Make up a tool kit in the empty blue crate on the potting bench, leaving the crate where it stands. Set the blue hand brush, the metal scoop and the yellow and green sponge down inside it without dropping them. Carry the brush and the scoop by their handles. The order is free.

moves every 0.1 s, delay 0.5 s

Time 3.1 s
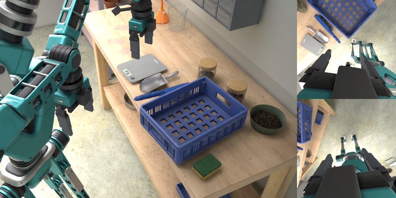C542 R450665409500600500457500410094e419618342 L494658489500600500458500409094e441617538

hold
L500500501
L501502503500498500500
L503506508501495499500
L504511513502492498500
L505515518502489497500
L506518521502486497500e491508509
L506522524502484497500e490508509
L505526526503483496500e490512511
L504529526503483496500e490515513
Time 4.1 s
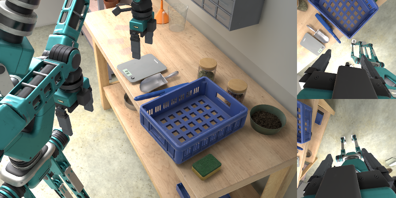C542 R450665409500600500457500410094e419618342 L495660491501600501463501407094e440619539

L503532525502483496500e491517513
L502535523501483496500e491518512
L500537520501483496500e492519512
L499536516501485496500e494520511
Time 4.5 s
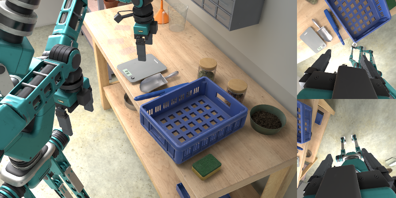C542 R450665408500600500457500410094e419618342 L497669501505600505484506401094e436624544

L498536510501487496500e495520510
L497535506500488496500e497520508
L497533502499490496500e498519507
L497530498498492496500e499519506
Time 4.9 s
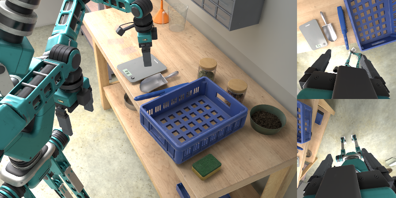C542 R450666409500600500457500410094e419618342 L498684512509599509511508401094e432632549

L497526495498494497500e500517505
L497522494498495497500e501513503
L497518493498496498500e501511503
L498514494498497498500e500508502
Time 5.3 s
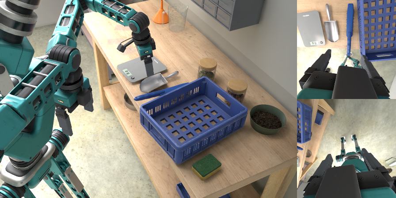C542 R450665409500600500457500410094e419618342 L497700516514598512531507405094e430641553

L498510496e500506501
L499505497e501504501
hold
L500500500500500500500
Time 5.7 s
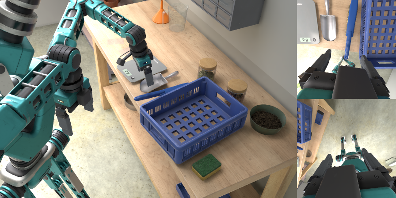C542 R450665409500600500457500410094e419618342 L496712514517598510540502409094e430647555

hold
hold
L503510502500500500460
L507521504500500500460
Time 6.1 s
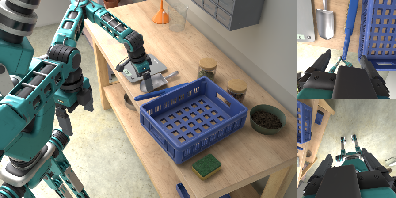C542 R450665409500600500457500410094e419618342 L495715512519598509542500409094e431649555

L509527505500500500460
L509529506500500500462
L508525505
L506519504
L503510502
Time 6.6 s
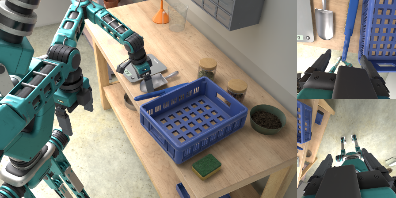C542 R450665409500600500457500410094e419618342 L497720513519598509542500409088e432649555

hold
L500500500
hold
L500501500
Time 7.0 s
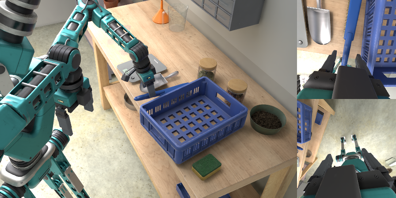C542 R450666409500600500457500410094e419618342 L500731515518598509542500409052e437651555

L502508501
L505516502
L506521502
L506522503500500500460
L505519503500500500460
L504514502500500499460
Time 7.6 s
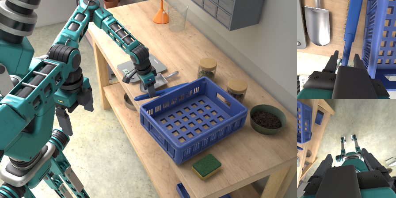C542 R450665409500600500457500410094e419618342 L501732516519598509542500409050e438652554

L503507501500500499460
L501502500500500500465
hold
hold
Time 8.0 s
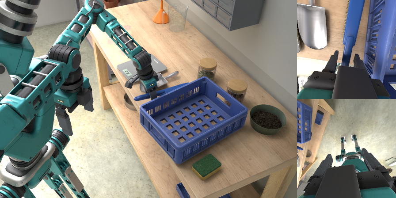C542 R450666409500600500457500410094e419618342 L503741517518598509542500409048e443655554

hold
hold
L499492500
L499483500
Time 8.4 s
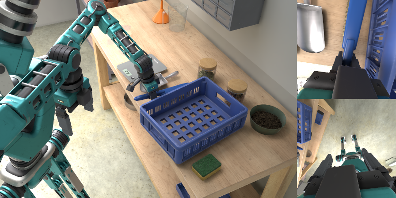C542 R450666409500600500457500410094e419618342 L504744517519598509542500409026e444655553

L501472500
L501465500
L501459501e486495503
L500456501e486497503
L500459500
L500465500
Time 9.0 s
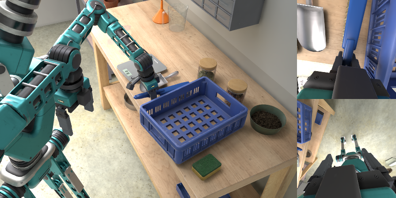C542 R450666409500600500457500410094e419618342 L504739517518598509542500409026e441653554

L501473500
L501481500
L501489500
hold
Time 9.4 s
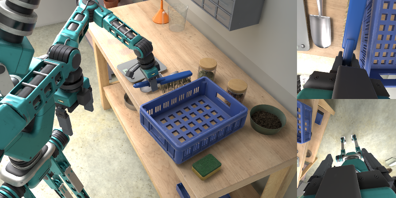C542 R450665409500600500457500410094e419618342 L504721517518598508542500409026e435651555

hold
L500500500
L501500499
L507500492500499499500
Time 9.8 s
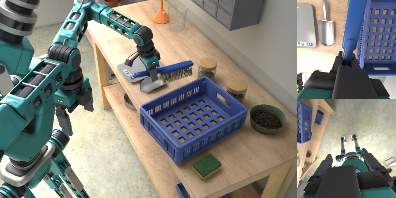C542 R450666409500600500457500410094e419618342 L504711517518598508542500409026e434651555

L515499485501497499500
L522499477501496499500
L527500471500496499500
L531505468500495499500
L533513467500494499500
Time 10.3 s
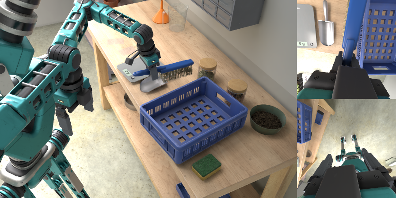C542 R450665409500600500457500410094e419618342 L505710517518598509542500409026e436652555

L527527472500495499500
L518538480500496499500
L510541489500497498500
L505539495501498498500
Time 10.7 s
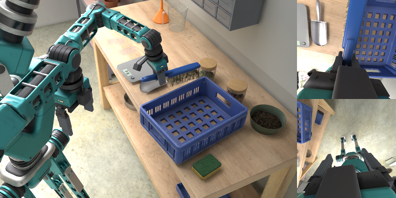C542 R450665409500600500457500410094e419618342 L515711506518598510548500412026e454663549

L503532498501498499500
L502525499
L501519499
L500514500
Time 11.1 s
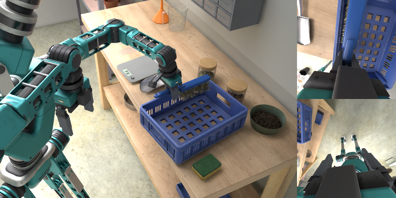C542 R450666409500600500457500410094e419618342 L526724495517598511555500416026e466673542

L499507500
hold
hold
hold
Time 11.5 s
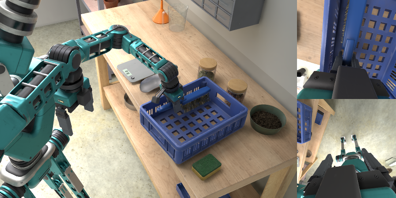C542 R450666409500600500457500410094e419618342 L527739494517598512557500418026e467677540

L500500500500500500514
hold
hold
hold
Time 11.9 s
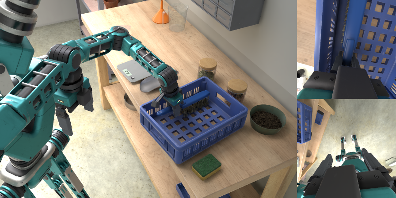C542 R450666409500600500457500410094e419618342 L527741494517598512557500418026e467677540

hold
hold
L500499500
L500490500499500501500
L500479501
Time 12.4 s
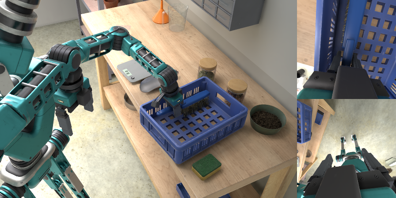C542 R450666409500600500457500410094e419618342 L527741494517598512557500418040e467677540

L500469501499500501500
L499463502499500502500
L499458509499500502500
L499457518499500503508
L499469531498500504500
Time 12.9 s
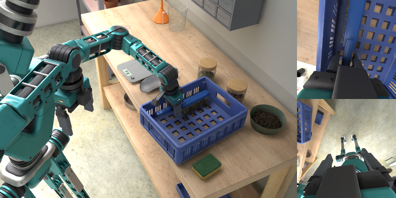C542 R450666409500600500457500410094e419618342 L527736494517598511557500418040e467676540

L499485543497500504500
L499502548498500503500
L499513548498500503500
L498520547498500503500
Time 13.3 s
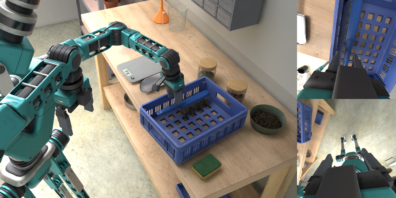C542 R450666409500600500457500410094e419618342 L526718498514599510557500418040e465671542

L498522547498500503500
L499522547
L499522546499500502500
L498522545498500503500
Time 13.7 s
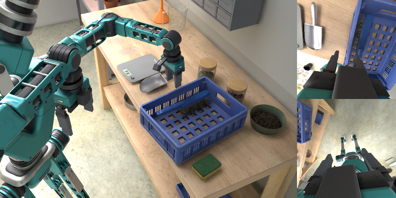C542 R450666409500600500457500410094e419618342 L526717518508600506556500417048e456664548

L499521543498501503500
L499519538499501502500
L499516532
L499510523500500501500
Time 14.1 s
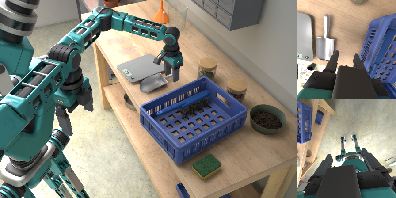C542 R450665409500600500457500410094e419618342 L525727539504600503556500417048e451660551

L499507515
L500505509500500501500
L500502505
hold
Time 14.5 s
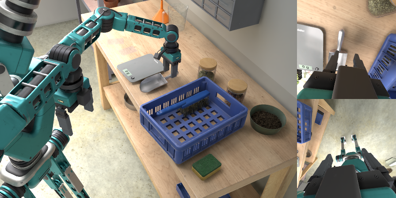C542 R450666409500600500457500410094e419618342 L524736558501600500556500417048e453662550

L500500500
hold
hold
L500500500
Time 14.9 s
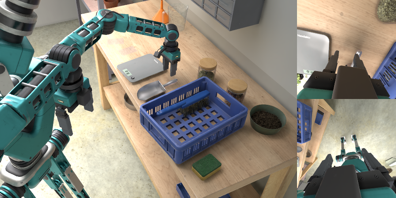C542 R450666409500600500457500410094e419618342 L524738561500600500556500417048e454664549

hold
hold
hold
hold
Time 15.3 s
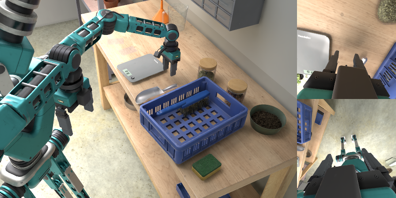C542 R450666409500600500457500410094e419618342 L524738561500600500556500417048e454664549

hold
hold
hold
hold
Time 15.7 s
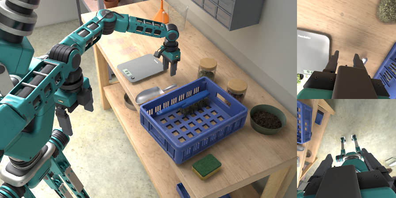C542 R450666409500600500457500410094e419618342 L524738561500600500556500417048e454664549

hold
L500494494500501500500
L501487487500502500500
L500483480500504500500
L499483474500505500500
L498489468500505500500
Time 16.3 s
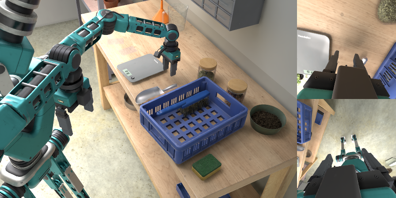C542 R450666409500600500457500410094e419618342 L524738561500600500556500417048e454664549

L496497465500506500500
L494508470500505500500
L494516479499503500500
L495517487499502500500
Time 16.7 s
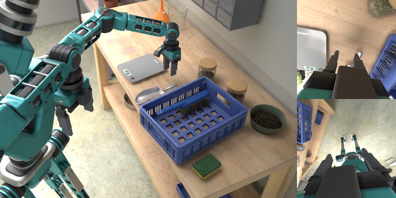C542 R450666409500600500457500410094e419618342 L524731553500600500551500414048e452661550

L497513493
L498508496
L499504498
hold
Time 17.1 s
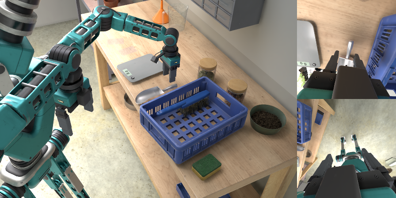C542 R450666409500600500457500410094e419618342 L522733540500600500545500411048e452660551

hold
hold
L498508499
L496517497500499500500
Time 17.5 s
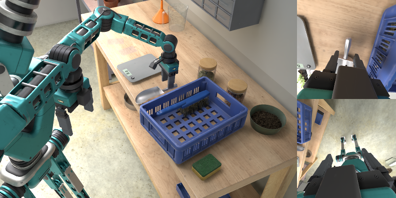C542 R450666409500600500457500410094e419618342 L521738538500600500544500410048e452661550

L494521496500498500500
L494521496500498500460
L495519497500499500460
L497515499500500500460
L499508499
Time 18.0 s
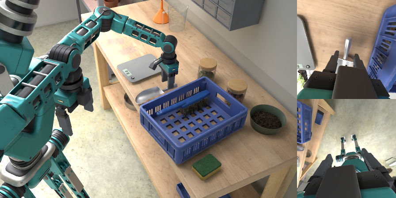C542 R450665409500600500457500410094e419618342 L520740537500600500545500411048e452661550

L499502500500500500462
hold
hold
hold
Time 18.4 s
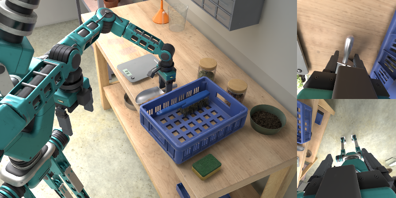C542 R450665409500600500457500410094e419618342 L518749536500600500547500412043e453663550

hold
L500491500
L500481500
L501472499
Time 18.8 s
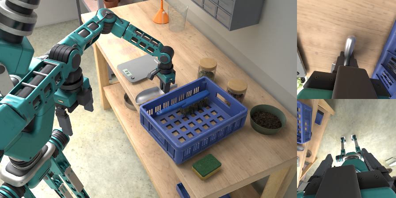C542 R450666409500600500457500410094e419618342 L518750536500600500547500412017e453663550

L502464497
L504458492500499500500
L506455487500498500500
L508460484500498501500
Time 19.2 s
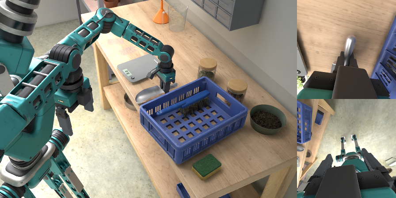C542 R450666409500600500457500410094e419618342 L518746536500600500547500412017e452661550

L509468483500498501500
L508477486500498500500
L506484489
L503491494
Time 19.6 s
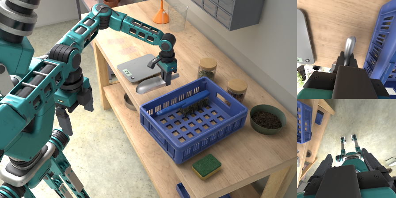C542 R450665409500600500457500410094e419618342 L520728532501600500548500412017e450658551

hold
hold
hold
L504499492500499500500
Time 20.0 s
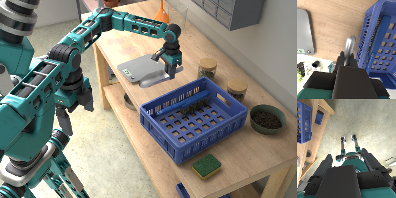C542 R450666409500600500457500410094e419618342 L523717526500600500550500413017e453661550

L509498482500498500500
L514498474500498501500
L517498468500497500500
L520497462500497500500
L522496458500497500500
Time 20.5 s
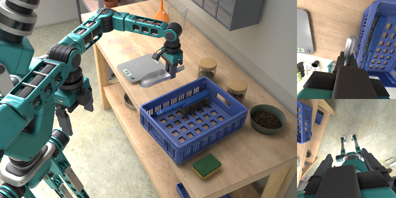C542 R450665409500600500457500410094e419618342 L523716525500600500550500414017e455662549

L522498456500496500500e532516468
L522501457500496500500
L520511461500496500500
L517524466500496499500
